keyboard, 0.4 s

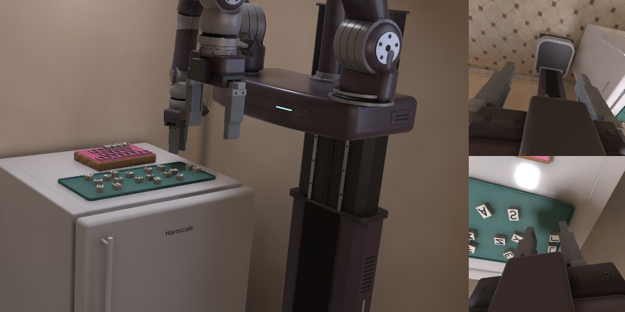R -134 487 1874, -1 100 1, 41 0 91, 36. L -19 233 1072, 0 100 0, -65 0 76, 94. Base. Camera 554, 2 26 97, 100 -8 0

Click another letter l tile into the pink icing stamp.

R> d31 f6 s5 e9
